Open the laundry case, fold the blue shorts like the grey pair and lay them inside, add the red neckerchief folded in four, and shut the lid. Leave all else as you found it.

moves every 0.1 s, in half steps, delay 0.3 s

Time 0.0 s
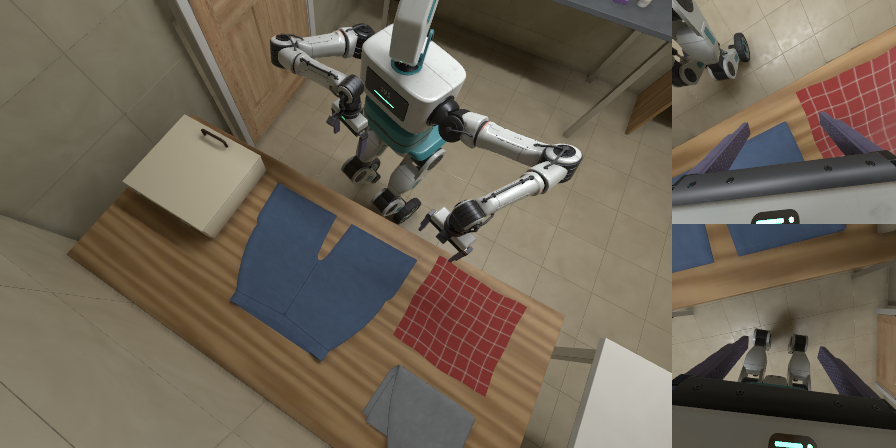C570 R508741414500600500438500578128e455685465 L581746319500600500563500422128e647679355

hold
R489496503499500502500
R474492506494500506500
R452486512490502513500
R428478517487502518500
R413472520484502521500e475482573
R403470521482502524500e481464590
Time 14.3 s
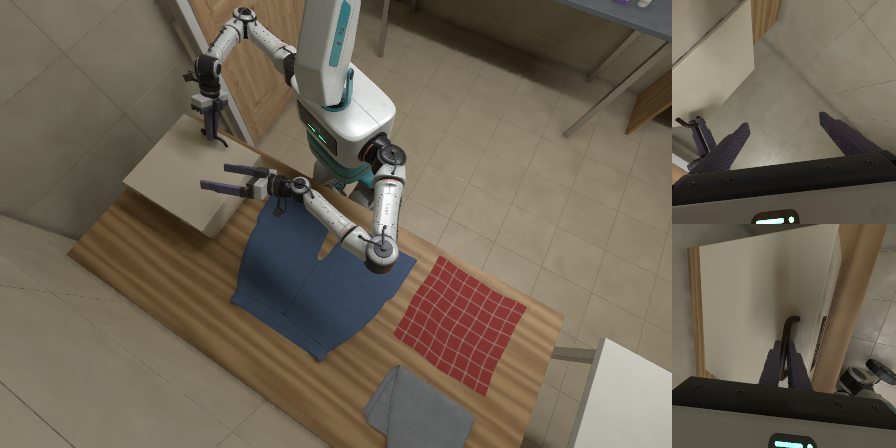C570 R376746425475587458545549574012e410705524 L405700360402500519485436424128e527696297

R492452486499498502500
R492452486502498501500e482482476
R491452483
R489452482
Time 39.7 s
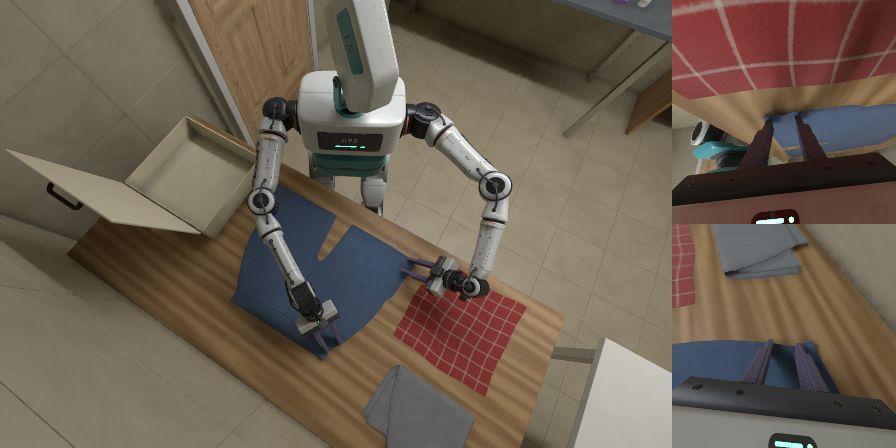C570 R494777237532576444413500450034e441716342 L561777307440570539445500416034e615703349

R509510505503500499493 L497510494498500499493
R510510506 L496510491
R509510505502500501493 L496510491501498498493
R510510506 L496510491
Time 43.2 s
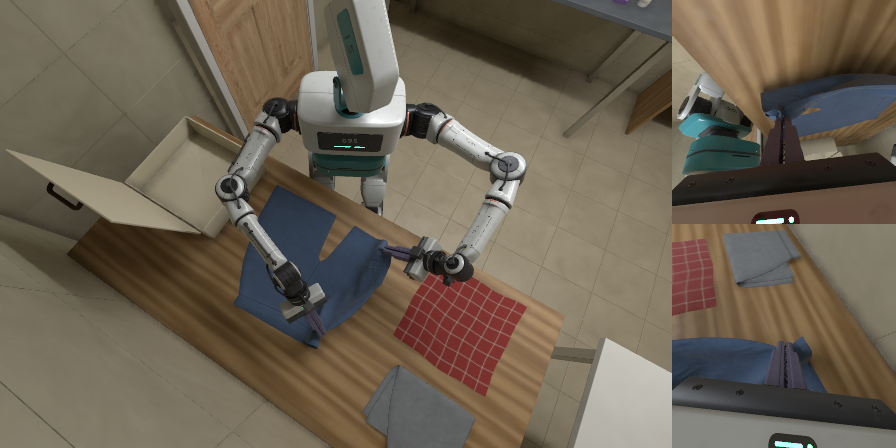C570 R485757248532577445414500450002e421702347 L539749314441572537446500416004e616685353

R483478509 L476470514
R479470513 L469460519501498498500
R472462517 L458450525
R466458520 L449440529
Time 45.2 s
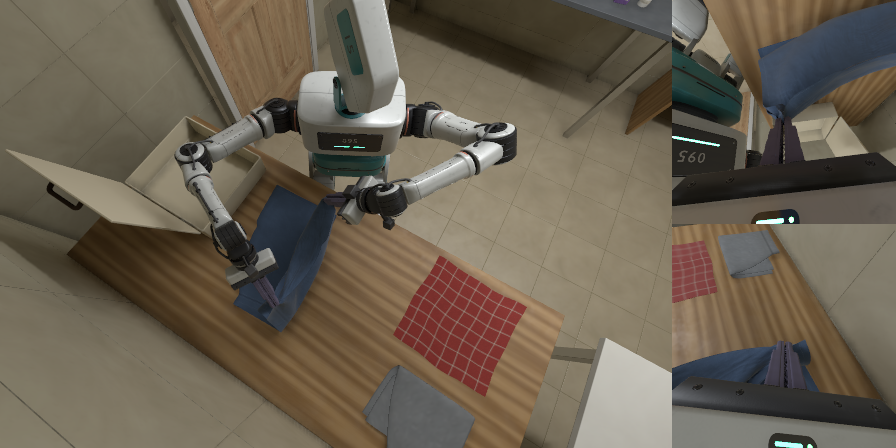C570 R451730269527580447411500454002e394691367 L489710345442574535448500414004e596658357

R459532523507504504500 L440546533500500500500
R457536524507502504500e479508525 L440550533498498499500
R457538524506502501500e478510527 L441554536
R459538523506504501500e480510528 L442556534
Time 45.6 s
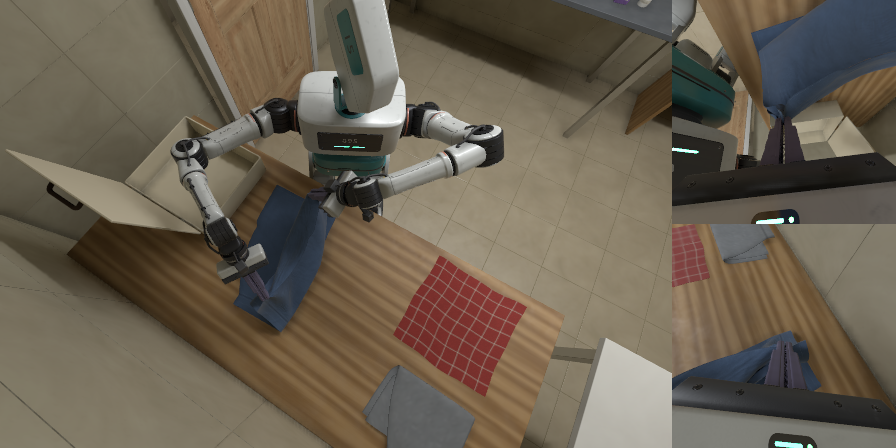C570 R442736274525583449410500456002e389693372 L477718352442574534449500414004e587657355

R462542522505504503500 L446558531501500498500
R463540521505502503500 L449556529
R469534519503502502500 L456548526500498500500
R476528514503502502500 L465540522
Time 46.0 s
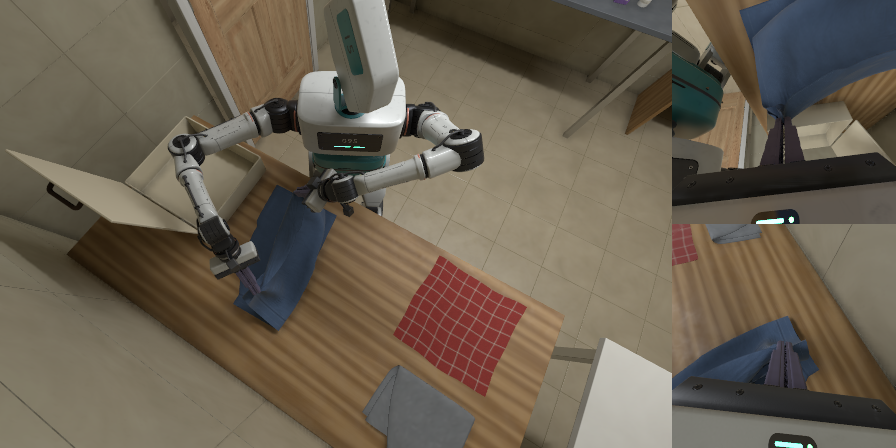C570 R433744280522585453409500458002e385695377 L464731360443575533449500414004e575658352

R481520510 L475530516
R487516507 L483522509
R494508503 L491510504
hold
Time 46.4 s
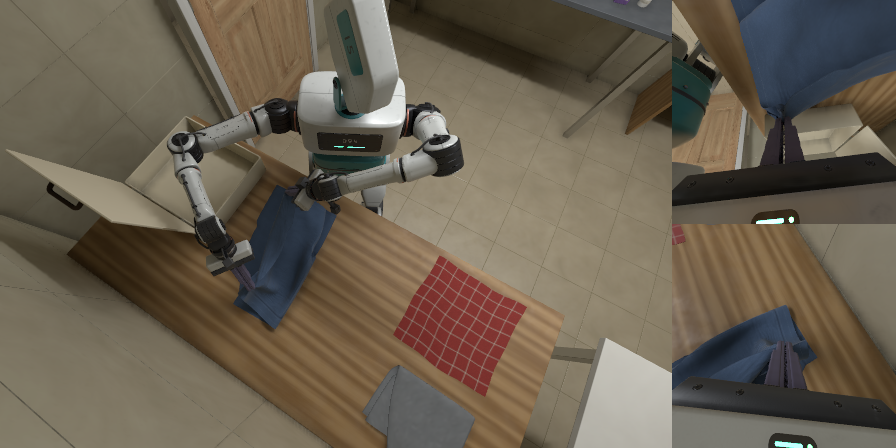C570 R427751283520587455409500459002e382698382 L455741366443575533450501413004e563661350

hold
hold
L500500500498500499500
hold
hold
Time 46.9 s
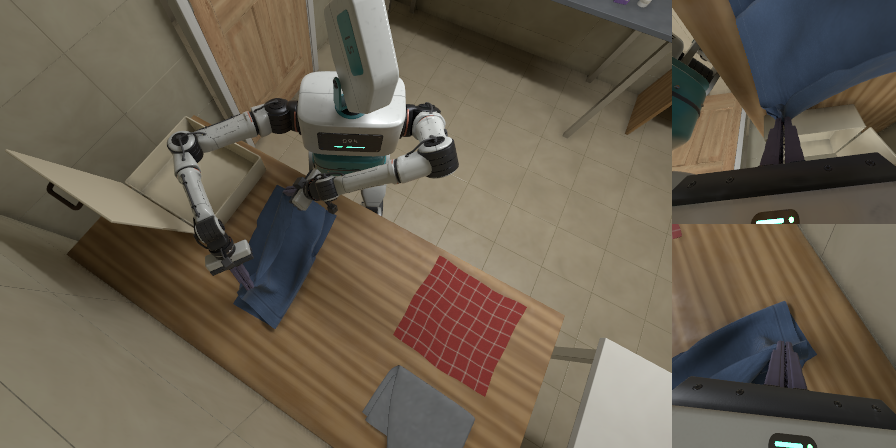C570 R425753284520587455409500459002e381699383 L453742366443575533450500413004e560662350

hold
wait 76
Le505508491
Le515526478
L502500501e518538471
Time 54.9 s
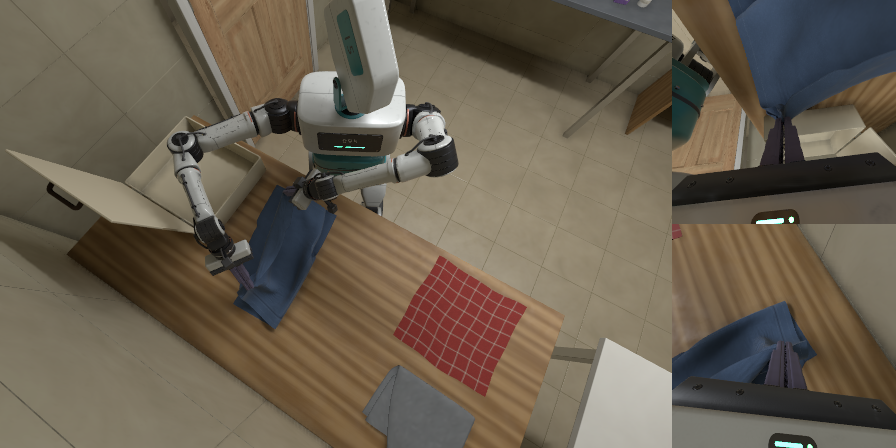C570 R425753284520587455409500459002e381699383 L453743366443576532450500413004e560661350

Le518544471
Le516548472
Le515552474
Le512556475
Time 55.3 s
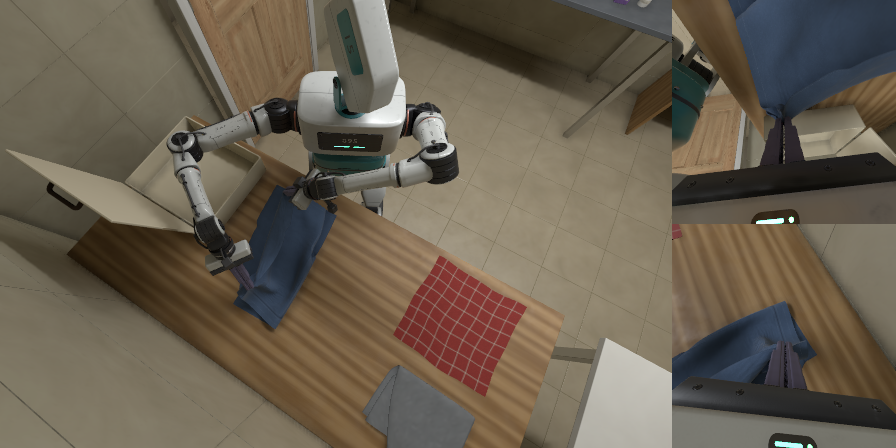C570 R425753284520587455409500459002e381699383 L453743367443576532450500413004e562666347

Le512560475
Le508562477
R499504502 L496504503
R495508504502500501500 L491510504
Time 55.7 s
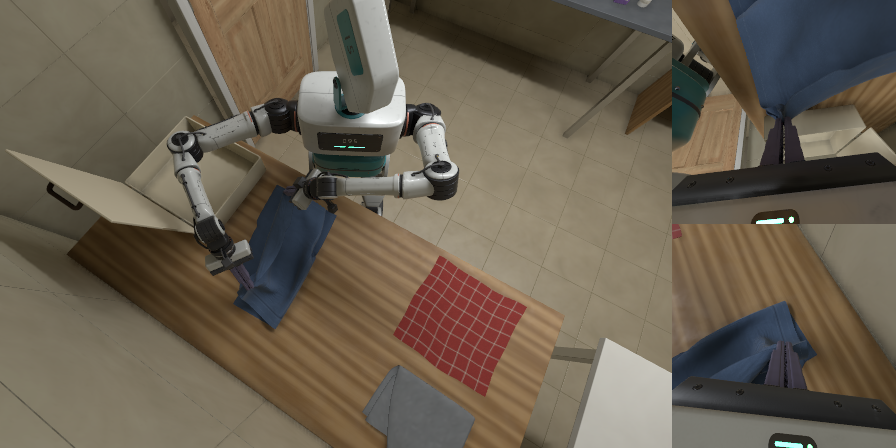C570 R425753284520587455409500459002e381699383 L454743367443576532450500413004e565677341

R490510506502502501500 L484516507e483510497
R487516507502502501500 L478524511e474516497
R483524509502502501500 L471534511500498500500
R480530512503502502500 L466542515
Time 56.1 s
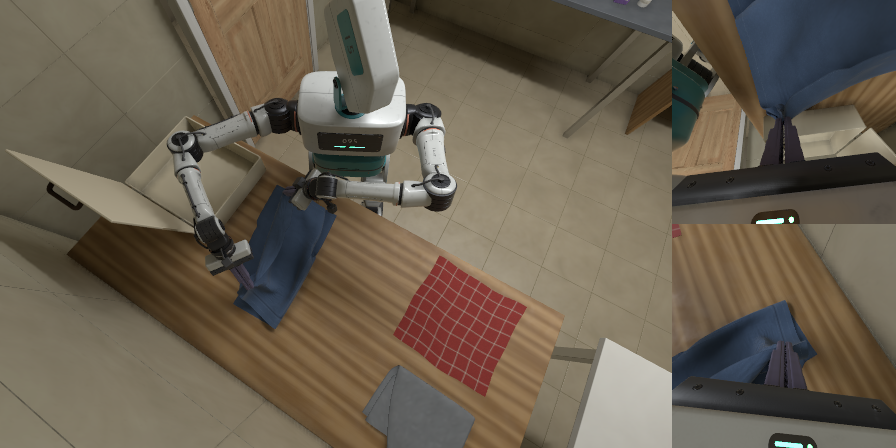C570 R425753284520587455409500459002e381699383 L453743367443576532450500413004e565685338

R476532514 L462546518
R476532514503502502500 L461548517
R476534514 L461548517
R476536514503502502500 L461550517498498499500
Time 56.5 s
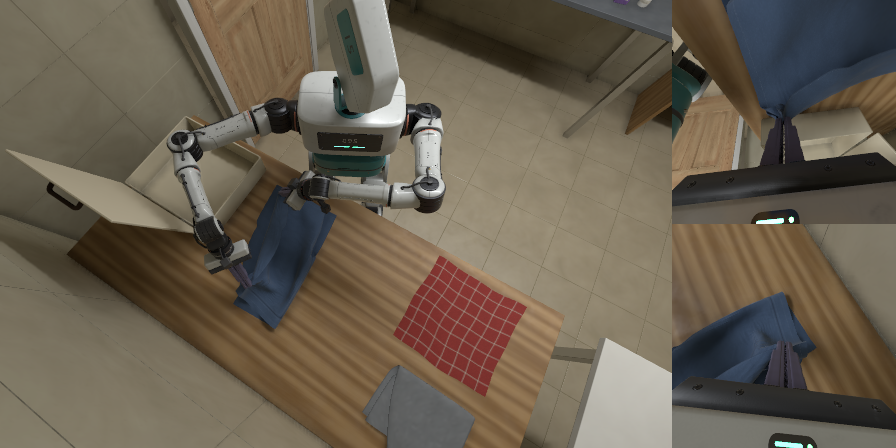C570 R421758286519588457408500460002e380700385 L447751370443576532451500413004e559688338

R478536515503502502500 L462550518
R479534513503502502500 L463548516
R481530510 L470542513
R483524509502502501500 L475536511
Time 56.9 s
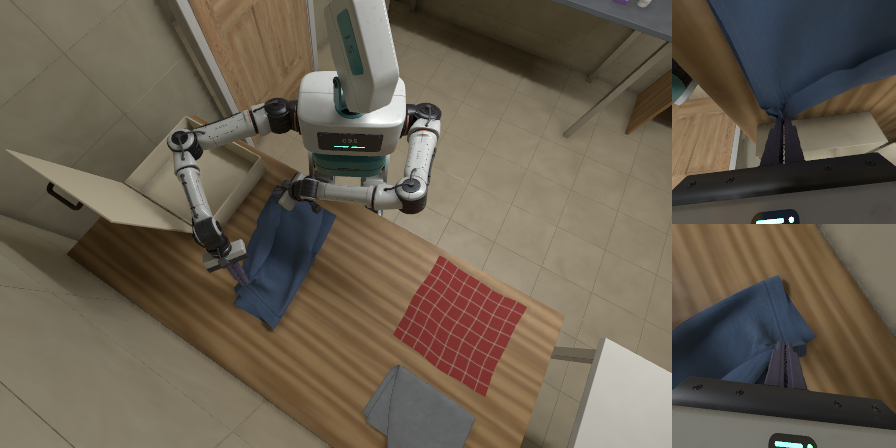C570 R416766290517589459408500461002e378703388 L438761374444576532451500413004e548692339

R489516508 L482526508
R494510503502500501500 L488516505
R496506503 L494508503
R499504502
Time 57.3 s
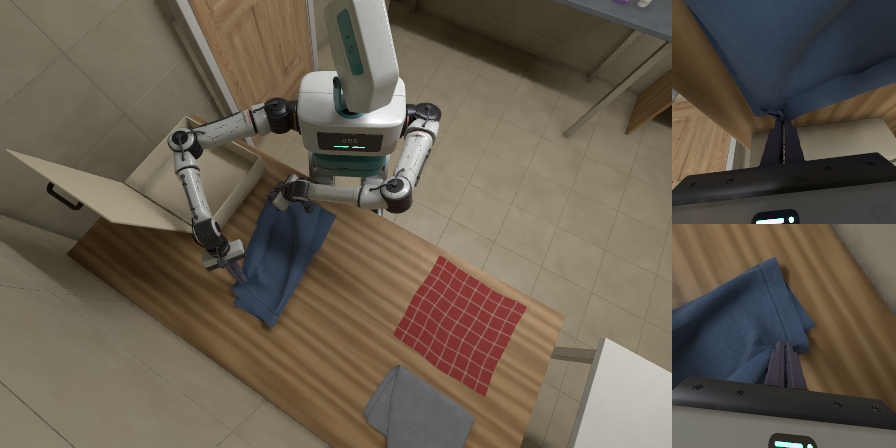C570 R412772292516590460407500462002e377705390 L432771377444576531451500413004e540697341

hold
R500500500 L500500500
hold
R504494497 L506492497
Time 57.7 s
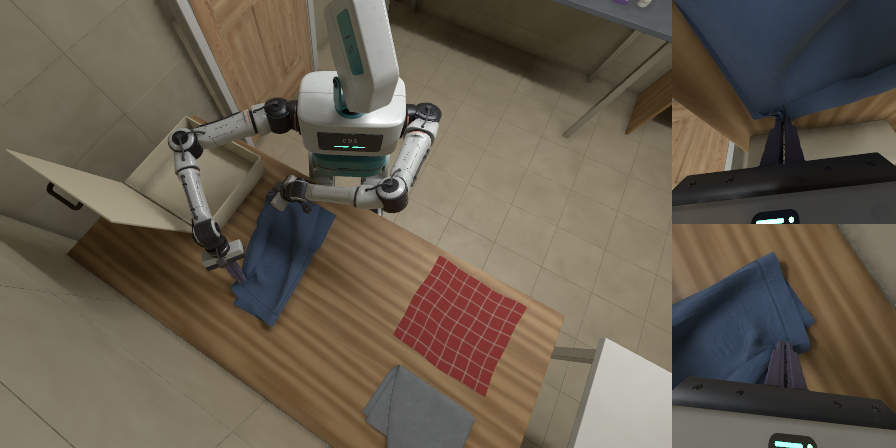C570 R411774293516591461407500462002e377705390 L430773378444576531451500413004e538698342

R507488495 L513482493
R515478490 L521470487
R521470487 L530460483
R527464485e510482483 L538450478
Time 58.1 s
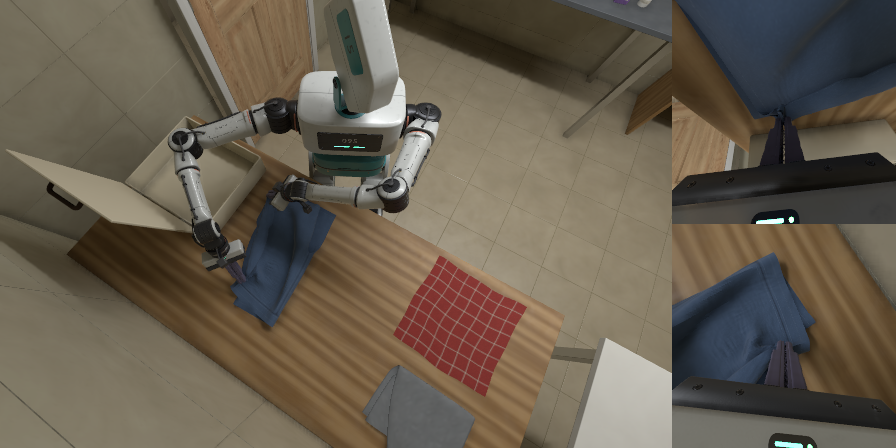C570 R412773292516591461407500462002e377705390 L431772377444576531451500413004e538698342

R528464483 L542446478501500498500
R530464483 L545448477
R530464483 L544450474
R531466481 L545452473
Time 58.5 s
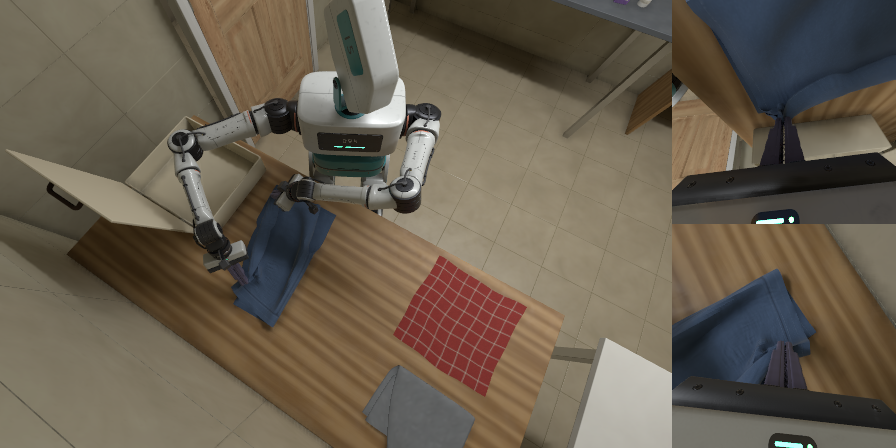C570 R416766290515591461407499462002e379703387 L438763373443576531452499413004e546693340

R531468481 L547452474
R531468481 L549454475
R532468479 L549454475
R534470480 L550456473
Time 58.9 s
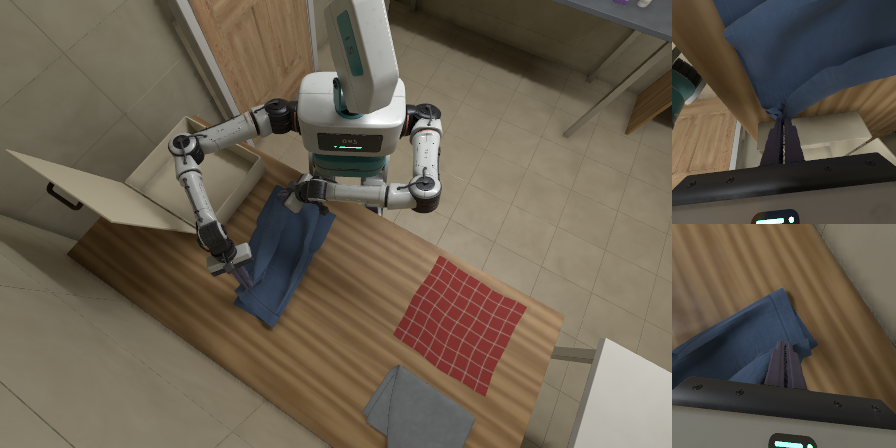C570 R423759285516591461407500462002e382700381 L447752367444577531452500412004e558688338

R534472480 L551458471
R535472478 L552458472
R535472478 L552460472
R534474480 L550464473
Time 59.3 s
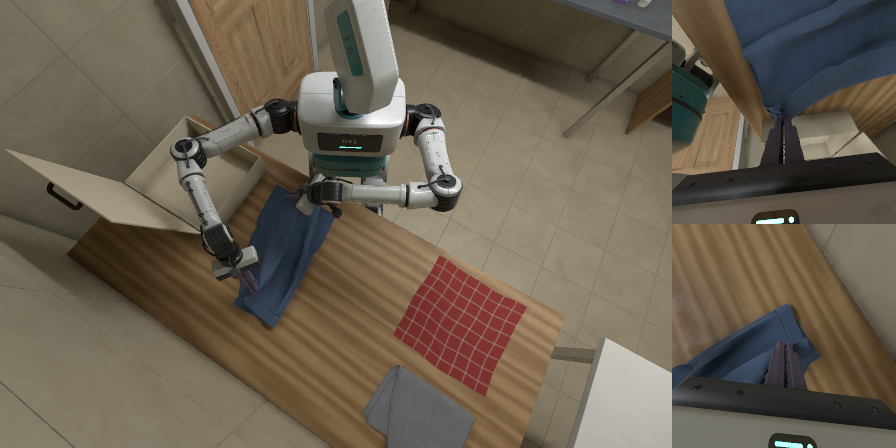C570 R430752281515591461407500462002e386697375 L458742361444577531452500412004e570685338

R531478481 L547468474
R525484484 L536476481
R516490488e514486487 L524484486
R507496495 L511492492
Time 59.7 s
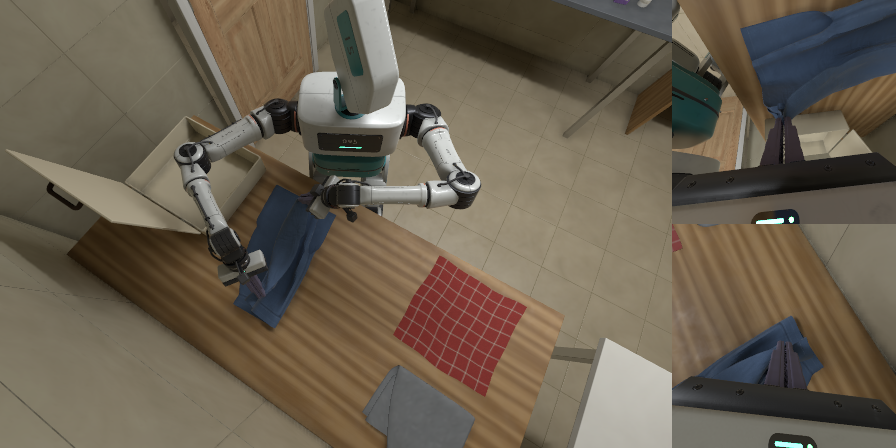C570 R438746276516591461407500462002e392694368 L470732354444577531451500413004e583684339

hold
hold
L500500500
hold
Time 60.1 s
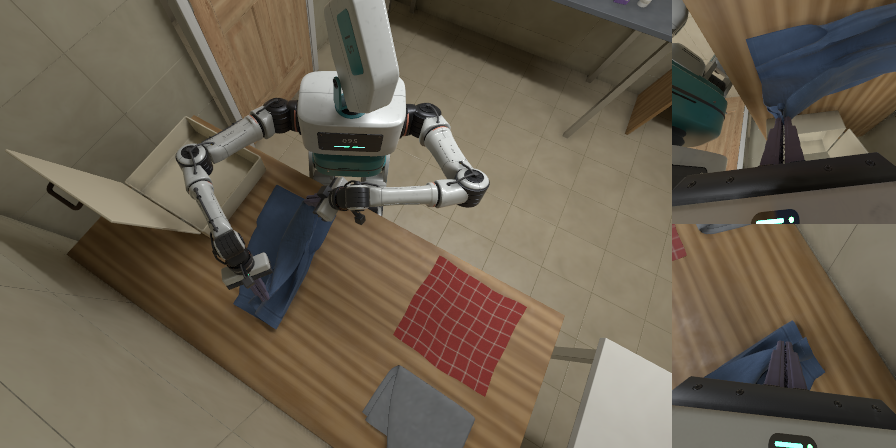C570 R441745274515591461407500462002e394692366 L474730352444577531451500413004e586683340

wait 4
R502496497 L504496500
R503492495 L511490501
R507488492 L515484502
R508488493 L515484502
R508488491 L515484502
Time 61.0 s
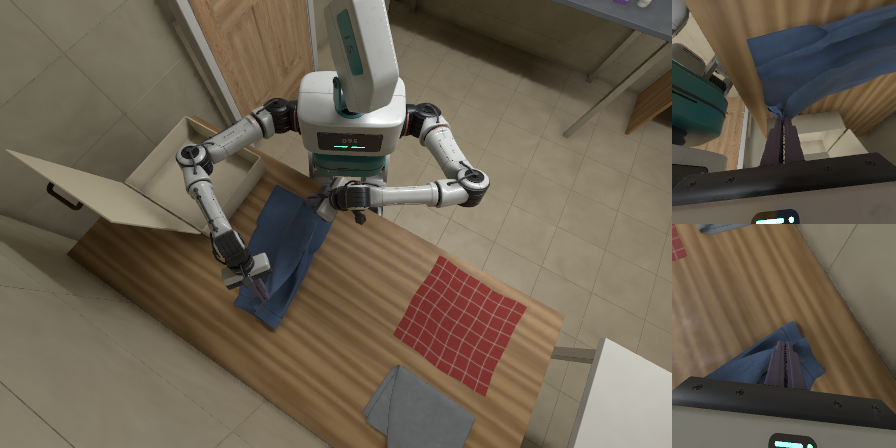C570 R441744274516591461407500462002e394692366 L474730352444577531451500413004e586683340

R507488492 L516484500
R506490494 L516484500
R506492494 L512488502
L506494501
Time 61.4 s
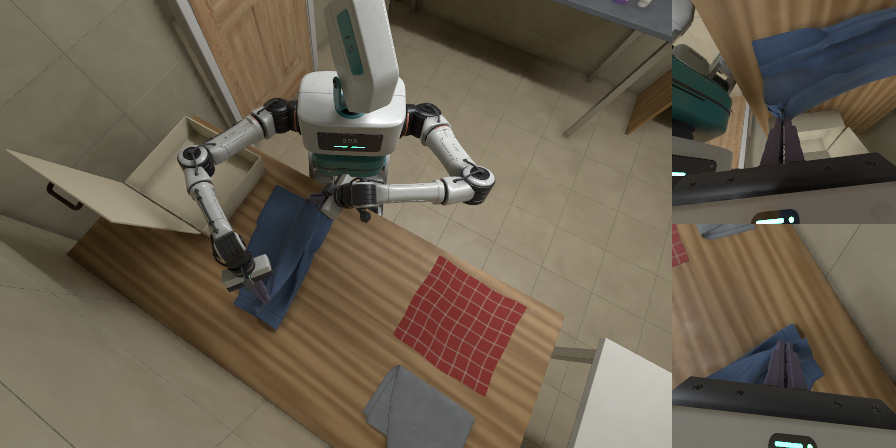C570 R442742272516591461407500462002e396691364 L478726352444577531452500413004e589682341

hold
R498500499 L500498500
hold
L500500500
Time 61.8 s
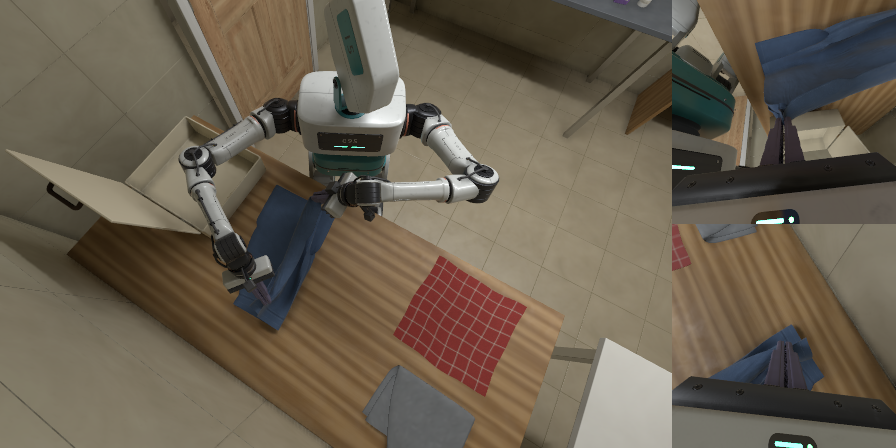C570 R443740271516591461407500462002e398690363 L480724352444577531451500413004e591681342

hold
hold
hold
hold
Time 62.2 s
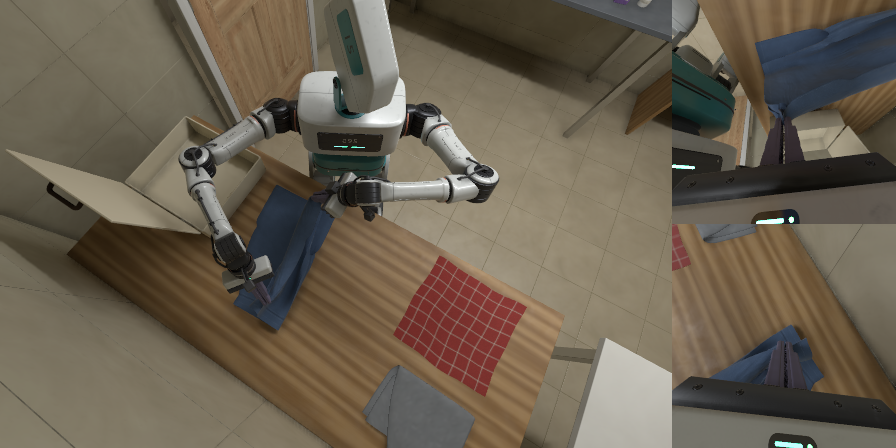C570 R443740271516591461407500462002e397690363 L480724352444577531451500413004e591681342

hold
hold
hold
hold
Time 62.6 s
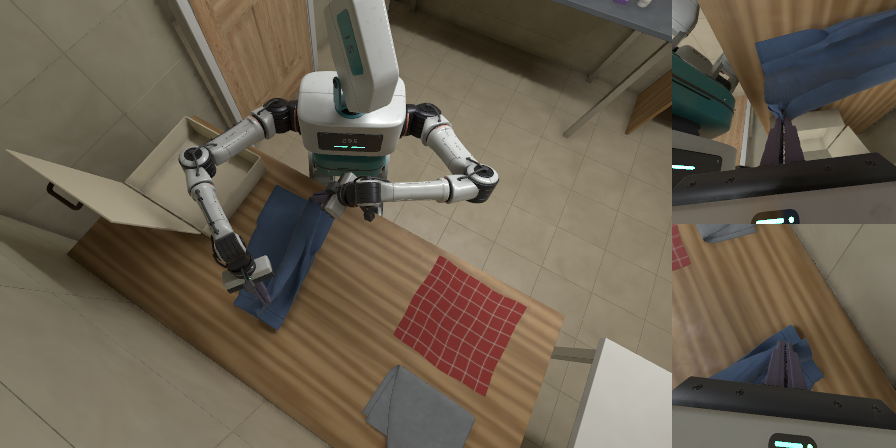C570 R443740271516591461407500462002e398690363 L480724352444577531451500413004e591681342

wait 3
R504494497 L506490497
R507486495 L514480492
R511480492 L520472486
R512478491 L522470485
R512476491 L522468485
R512476491 L522468485
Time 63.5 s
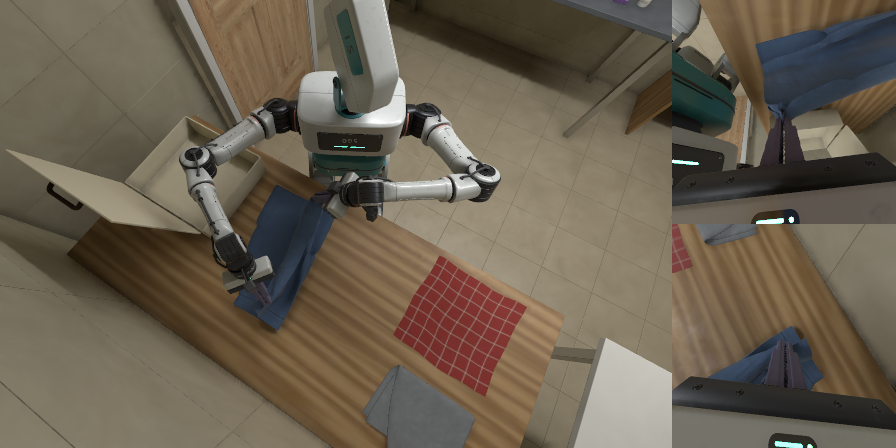C570 R444739271516591461407500462002e398690363 L482721351444577531452500413004e592681343

R511480492 L519472487
R508484493 L515478490
L508488493
hold
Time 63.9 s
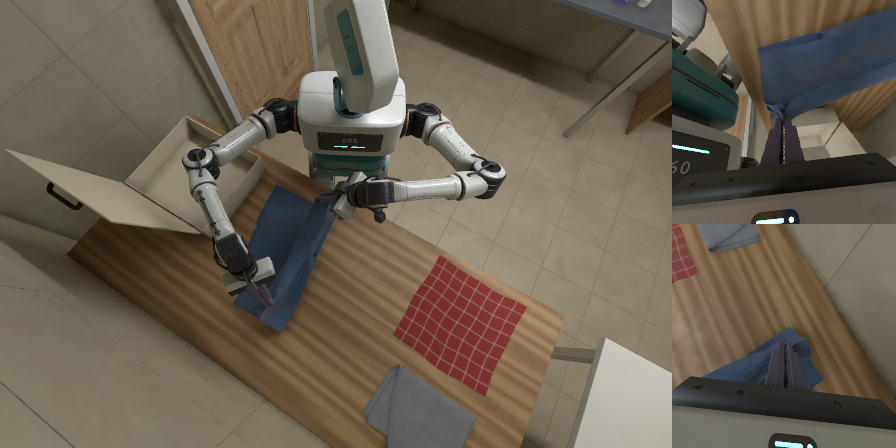C570 R447734269516591461407500462002e402688361 L486714347444577531451500413004e595680344

R498500499
hold
R500500500
hold
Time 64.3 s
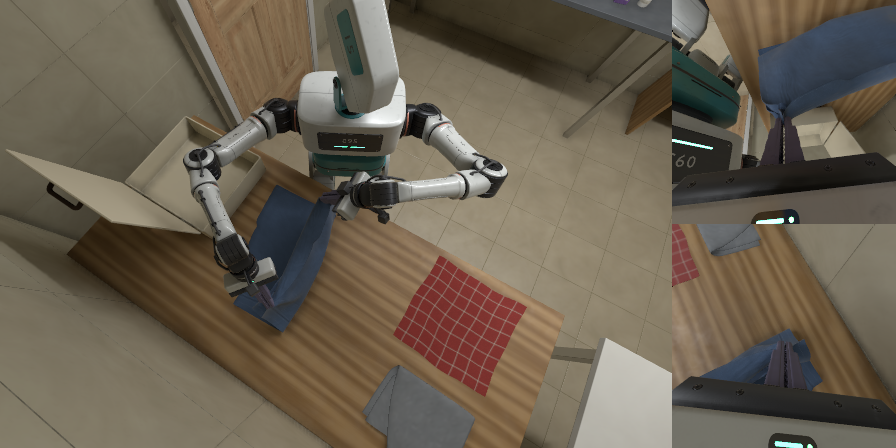C570 R447732268516591461407500462002e403687360 L488712346444577531451500413004e596679345

hold
hold
hold
hold
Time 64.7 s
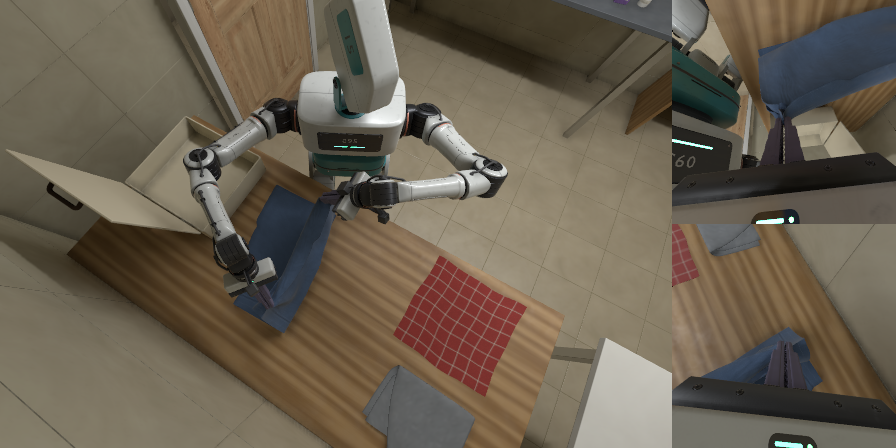C570 R447732268516591461407500462002e403687360 L488712346444577531451500413004e596679345

hold
L500498500
hold
hold
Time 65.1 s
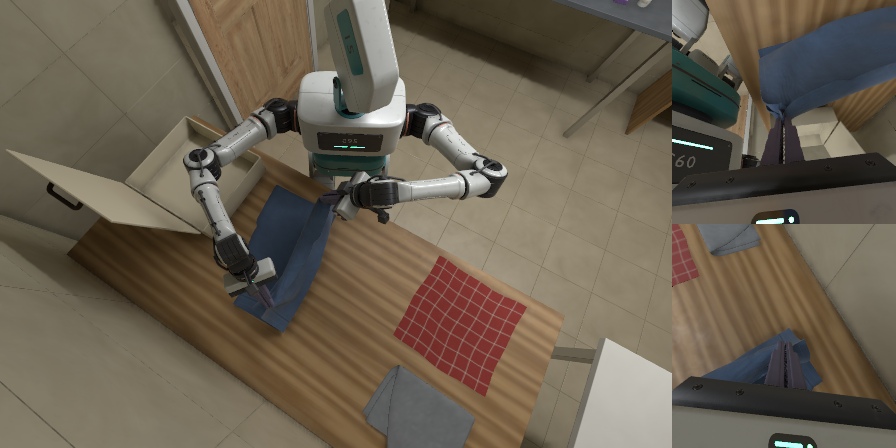C570 R447732268516591461407500462002e403687360 L488712346444577531451500413004e596679345

hold
hold
hold
hold
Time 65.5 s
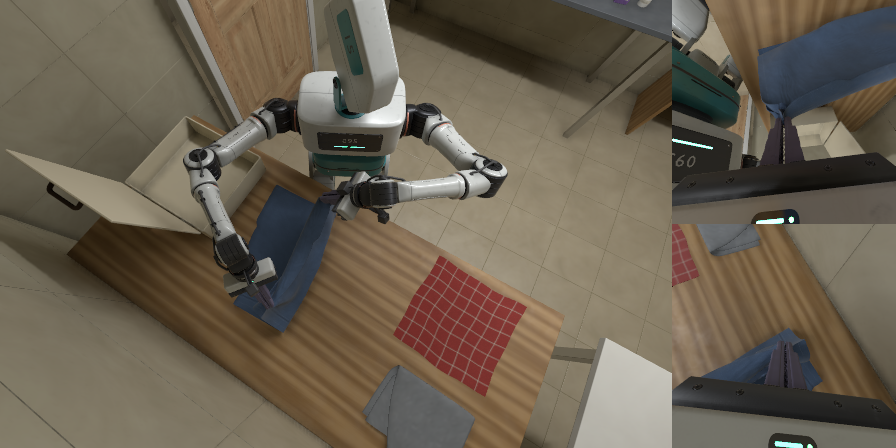C570 R447732268516591461407500462002e403687360 L488712346444577531451500413004e596679345

hold
hold
hold
hold
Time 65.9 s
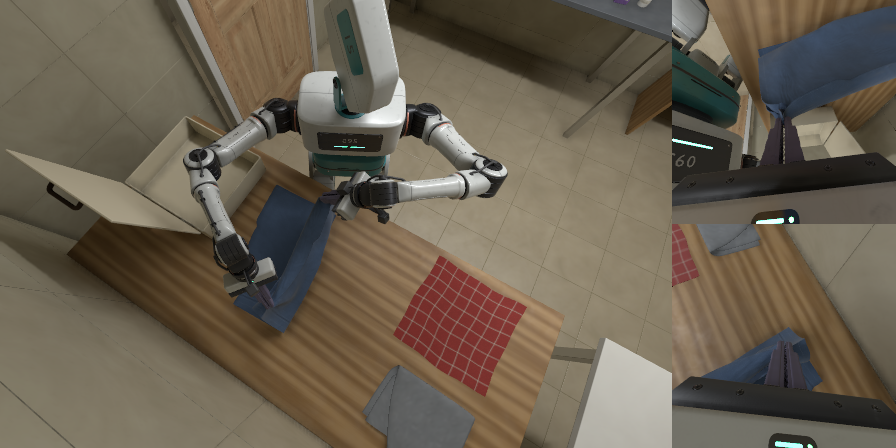C570 R447732268516591461407500462002e403687360 L488712346444577531451500413004e596679345

hold
hold
hold
hold
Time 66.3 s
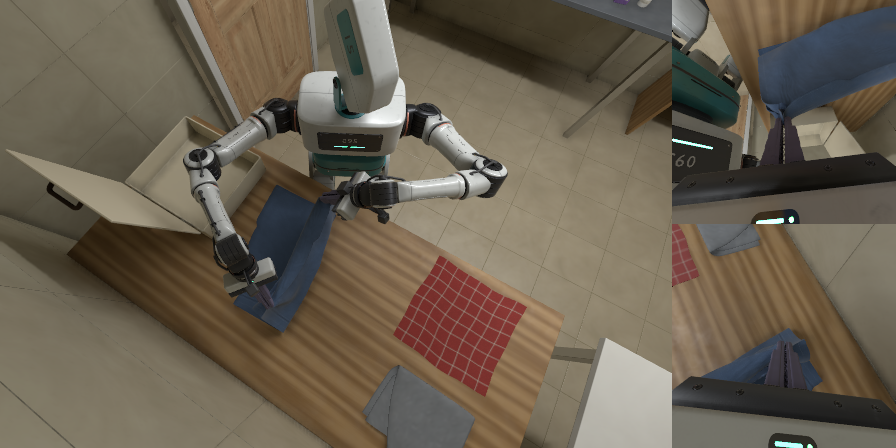C570 R447732268516591461407500462002e403687360 L488712346444577531451500413004e596679345

hold
hold
hold
hold
hold
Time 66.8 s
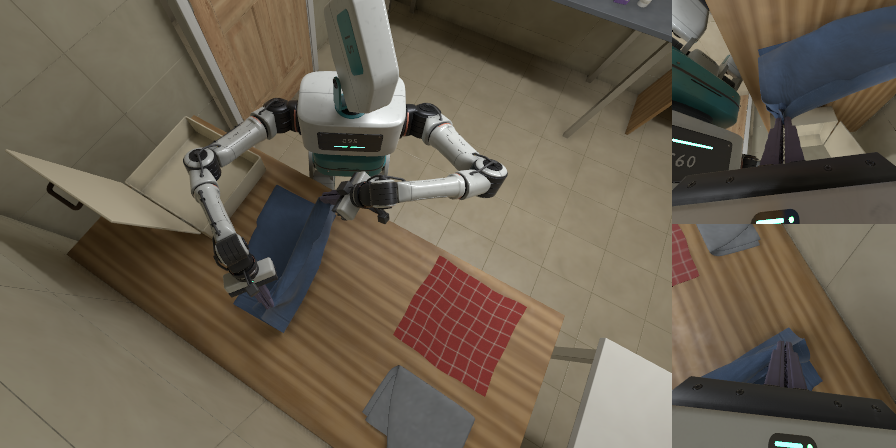C570 R447732268516591461407500462002e403687360 L488712346444577531451500413004e596679345

hold
hold
hold
hold
R497504501 L498506503
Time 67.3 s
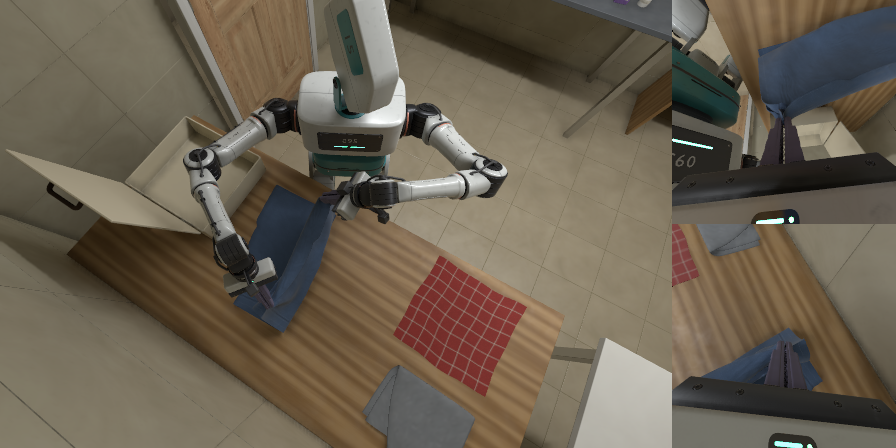C570 R447732268516591461407500462002e403687360 L488712346444577531451500413004e596679345

R494510503 L492516507
R489518508 L485526510
R486522508 L480536512
R482528511 L475544516
R479532513 L468548521
R475534516 L462548522
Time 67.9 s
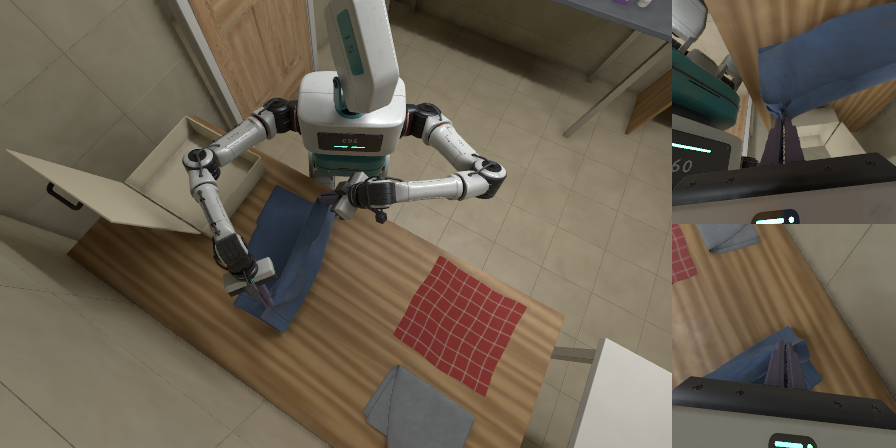C570 R446734269516591461407500462002e402688361 L486715347444577531451500413004e595680344

R473532515e476510518 L462548522
R473532515e478506519 L459546523
R472530517 L457544524
R471530518 L456544526
